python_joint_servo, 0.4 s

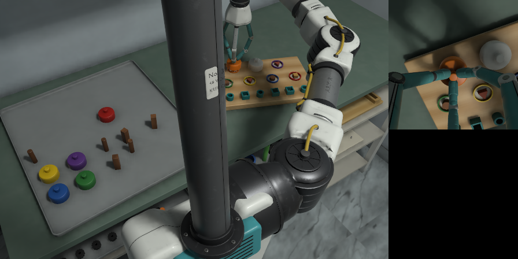R joints 103 57 -83 56 -95 98 -21, 662 -490 72, 0 0 -100, -94 -34 0, 9, tips 0 -11 199, 10 6 199, -9 5 199. Torso joints 217. Base. Camera -164 134 836, 59 -33 -74, -49 -87 0
arm.servo_j([1.790, 1.002, -1.445, 0.982, -1.650, 1.718, -0.372])
arm.gripper.move(0.009)
arm.move_thumb(0.000, -0.011, 0.199)
arm.move_index(0.010, 0.006, 0.199)
arm.move_middle(-0.009, 0.005, 0.199)
torso.move(0.217)
base.move(0.000, 0.000, 0.000)

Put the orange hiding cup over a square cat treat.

arm.servo_j([1.771, 1.008, -1.445, 0.992, -1.648, 1.699, -0.367])
arm.gripper.move(0.000)
arm.move_thumb(0.000, -0.002, 0.196)
arm.move_index(-0.002, -0.002, 0.194)
arm.move_middle(0.001, -0.001, 0.195)
